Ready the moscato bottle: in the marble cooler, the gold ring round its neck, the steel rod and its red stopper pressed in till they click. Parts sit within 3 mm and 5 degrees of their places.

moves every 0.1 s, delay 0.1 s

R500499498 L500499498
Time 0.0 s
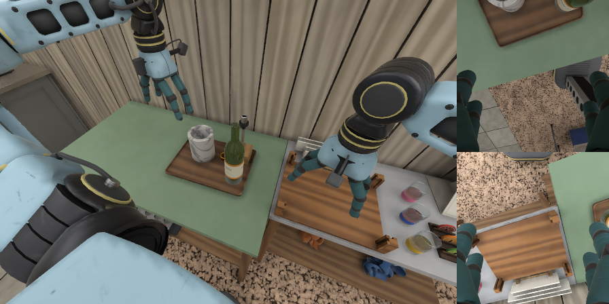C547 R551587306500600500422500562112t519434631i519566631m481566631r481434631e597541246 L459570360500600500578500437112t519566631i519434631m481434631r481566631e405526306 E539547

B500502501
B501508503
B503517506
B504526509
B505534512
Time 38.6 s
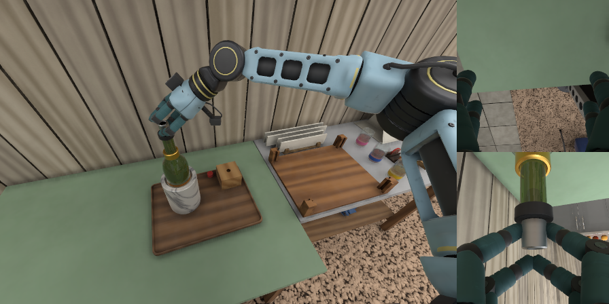C544 R458567345422563502497499400017t519485630i519518631m481505626r481495626e570535312 L376571283500600500598500519112t519566631i519434631m481434631r481566631e382527208 E490544

hold
hold
R502497498i501453461
R502496498
hold
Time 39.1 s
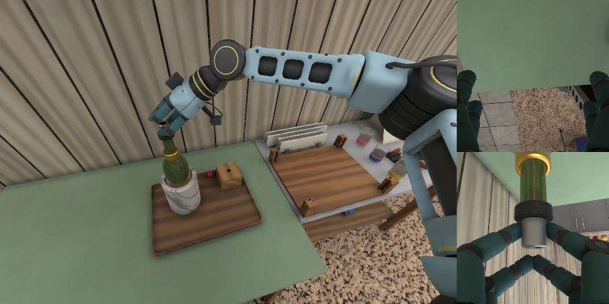C544 R458567344422563502497499400017t519485630i519518631m481505626r481495626e571534311 L376571282500600500598500519112t519566631i519434631m481434631r481566631e382527207 E490544

hold
R502499498
hold
hold
hold
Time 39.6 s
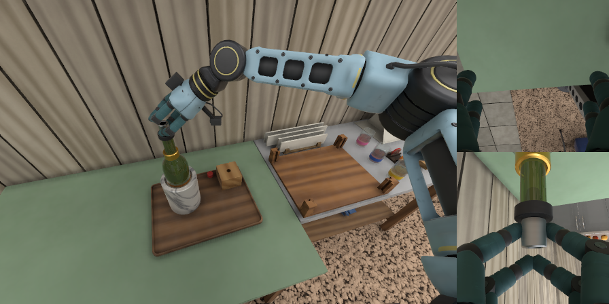C544 R458567344422563502497499400017t519485630i519518631m481505626r481495626e571534311 L376571282500600500598500519112t519566631i519434631m481434631r481566631e382527207 E490544

hold
R502499499
Rm500471476r500529476
Rt499529485
Rm500472476r500528476
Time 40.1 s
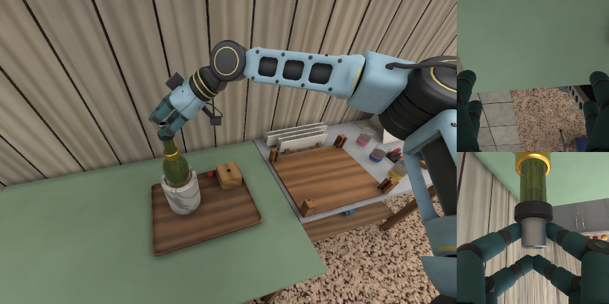C544 R458567344422563502497499400017t519485630i519518631m481505626r481495626e571534311 L376571282500600500598500519112t519566631i519434631m481434631r481566631e382527207 E490544

hold
Rt500529485m500473476r500527476
Rm500474476r500526476
Rm500475477r500525477
Rt500526487i500456466m500478480r500522480
Rt500512495i500476488m500493493r500507493
Rt500499500i500501500m500507501r500493501
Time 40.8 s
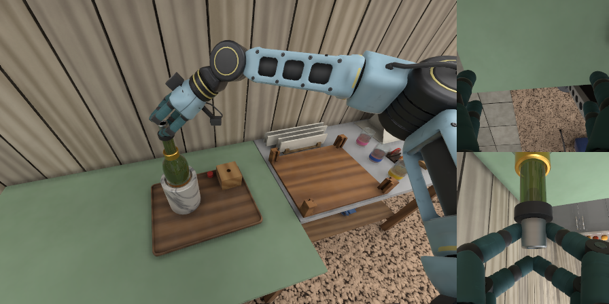C544 R458567344422563502497499400017t518485630i519518631m481505624r481495624e571534311 L376571283500600500598500519112t519566631i519434631m481434631r481566631e382527207 E490544

Rt500497500i500503500m500510502r500490502
Rt500496500i500504500m500511503r500489503
Rt500494500i500505500m500513504r500487504
R501500499m500512505r500488505
Rt500497501i500502500m500509505r500490505
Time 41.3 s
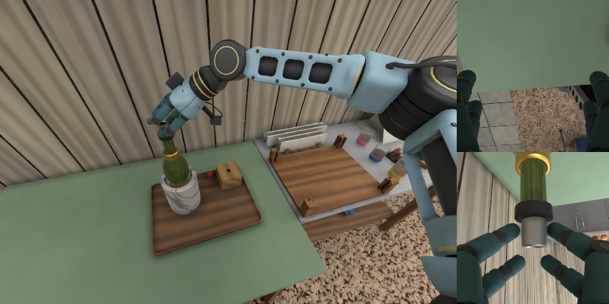C544 R458567345422563502497499400029t518478630i519523631m481518627r481482627e571534311 L376571283500600500598500519112t519566631i519434631m481434631r481566631e382527207 E490544

Rt500496501i500503500m500509503r500491503
R509493499t500495501i500504500m500507502r500493502
R520484498t500499500i500501500m500502501r500498501
R533482497499501496500
R543490494499503489500t500501500e522485488
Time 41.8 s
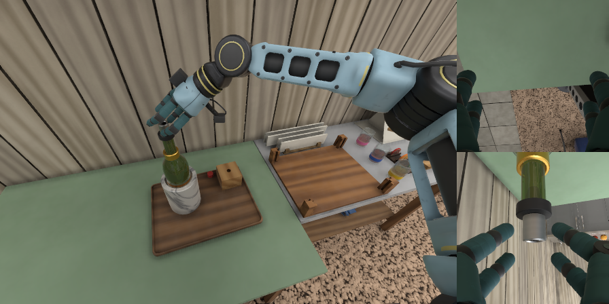C544 R462564344422563502497499400037t518474631i519527631m481528631r481472631e573534311 L376571283500600500598500519112t519566631i519434631m481434631r481566631e382527207 E490544

R543510496499505481500m500499500r500501500e513481488
R539530500499506475500m500499500r500501500e501482492
R527546511499506476500r500501500e487492501
R516554523499505480500e479504508
R507557532500504486500m500499500r500501500e473513513
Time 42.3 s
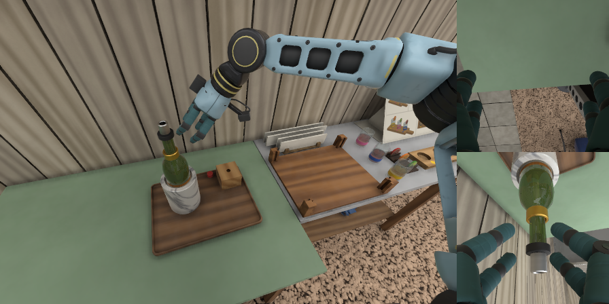C544 R477573346442582506490500401036t518474631i519526631m481527631r481473631e577528307 L376571283500600500598500519112t519566631i519434631m481434631r481566631e382527207 E490544

R504558537500503489500r500501500e471519514
R503558537501503491500e469523515
R503557537501503491500e467527514
R502557535501503492500e466529512
R501558532501503492500
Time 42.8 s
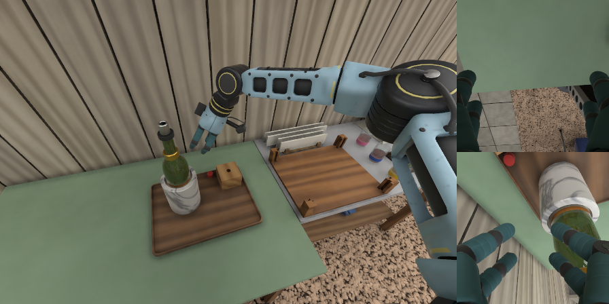C544 R478598361456590507486501401036t518474631i519526631m481526631r481474631e566536313 L376571283500600500598500519112t519566631i519434631m481434631r481566631e382527207 E490544

R500557526501503494500
R501554520502502496500
R501553514502501498500
R501552509e480532502
R500547506501501499500e481529499
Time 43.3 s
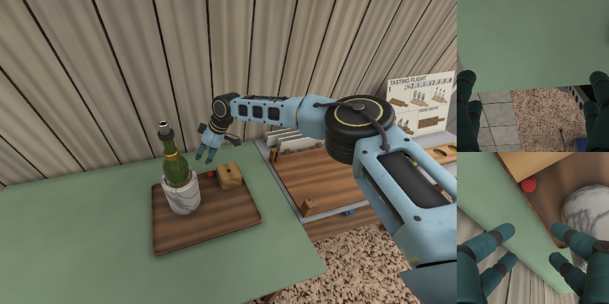C544 R478619371463592508484502401036t518474631i519526631m481526631r481474631e554550315 L376571282500600500598500519112t519566631i519434631m481434631r481566631e382527207 E490544

R500539504e484524498
R500526502
hold
R501505499
hold
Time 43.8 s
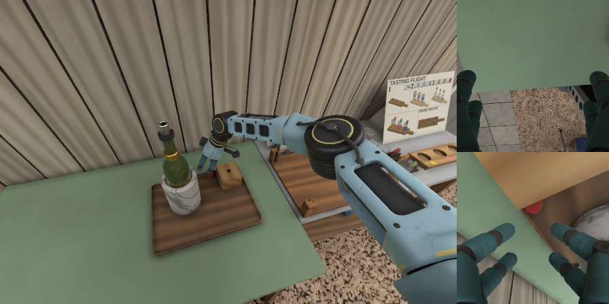C544 R478635373464593509483503401036t518474631i519526631m481526631r481474631e549560315 L376571282500600500598500519112t519566631i519434631m481434631r481566631e382527207 E490544

hold
R501499499
hold
hold
R501498499
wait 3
R500507499
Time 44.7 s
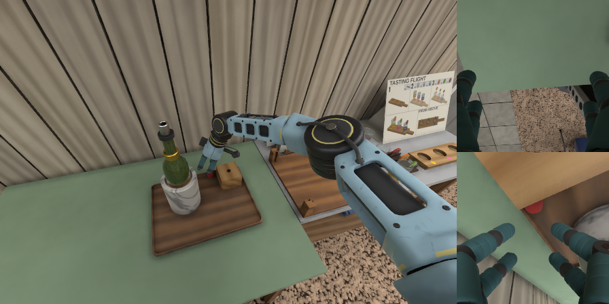C544 R478635373464593509483503402036t518474631i519526631m481526631r481474631e548560315 L376571282500600500598500519112t519566631i519434631m481434631r481566631e382527207 E490544

R500515499
R500523499
R501525500
R500523499
R501519499
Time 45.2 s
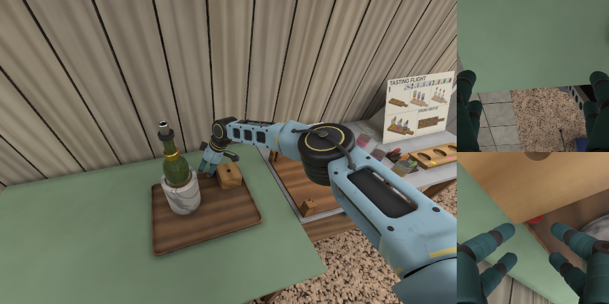C544 R477641373464593509483503401036t518474631i519526631m481526631r481474631e546564314 L376571283500600500598500519112t519566631i519434631m481434631r481566631e382527207 E490544

R501512499
hold
hold
Rt500506500i500494500m500494500r500506500
Rt500513500i500488500m500488500r500512500
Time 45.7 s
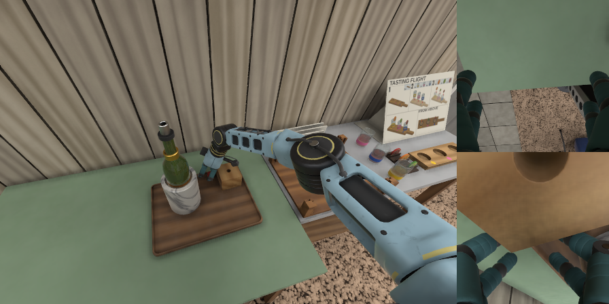C544 R477646373464593509483503401036t518474631i519526631m481526631r481474631e544568313 L376571282500600500598500519112t519566631i519434631m481434631r481566631e382527207 E490544

Rt500513500i500488500m500488500r500512500
Rt500502500i500496500m500497500r500503500
Rt500512494i500479491m500483492r500517492
R501500498t500524486i500463477m500468480r500532480
Rt500532480i500455466m500461469r500539469
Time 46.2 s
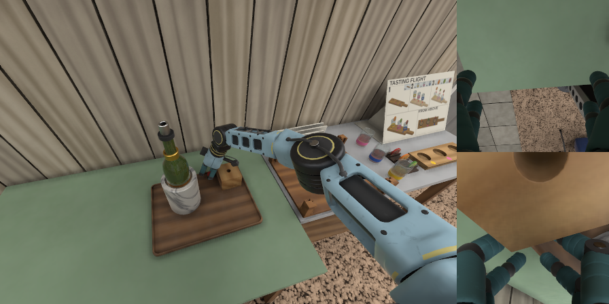C544 R477646373464593509483503402020t518483631i519519632m481514630r481486630e544568313 L376571283500600500598500519112t519566631i519434631m481434631r481566631e382527207 E490544

Rt500530481m500470476r500530476
Rt500531482i500454465m500469476r500531476
hold
hold
R501483499
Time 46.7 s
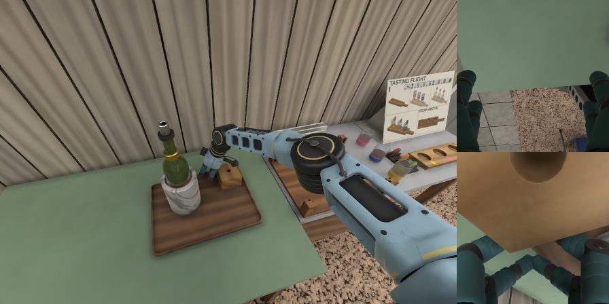C544 R477646373464593509483503402017t518485630i519518631m481505626r481495626e544568313 L376571282500600500598500519112t519566631i519434631m481434631r481566631e382527207 E490544

R501466499e509476505
R501445499e514463506
R502433498e514458505 Le500500502
R502424498e513457502
R502421499e509460499
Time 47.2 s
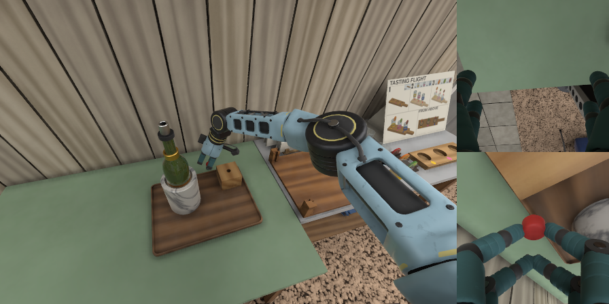C544 R477628373464593510483504402017t518485630i519518631m481505626r481495626e549558315 L376571282500600500598500519112t519566631i519434631m481434631r481566631e382527207 E490544

R501419499e505463497
R500420499e501466494
R500419499e495467493
R501420498e492470492
R501419498e487472490
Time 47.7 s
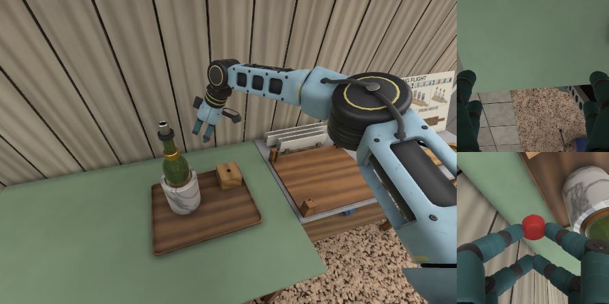C544 R477595374464593510483504402017t518485630i519518631m481505626r481495626e552541314 L376571282500600500598500519112t519566631i519434631m481434631r481566631e382527207 E490544

R500420497e480475489
R496422491500501500500e477474487
R489427482500504500500e478473485
R477442466500508500500e488471484
R467459452500512500500e495470484
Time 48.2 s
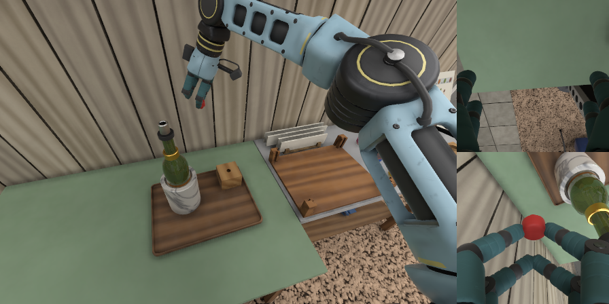C544 R476565371464593510481504402017t518485630i519518631m481505626r481495626e546528309 L376571282500600500598500519112t519566631i519434631m481434631r481566631e382527207 E490544

R460479442500515500500e498472483
R460491441500516501500e495475484
R467502451499513501500t501530483i500454464e493483487
R477507464499509501500
R488507480
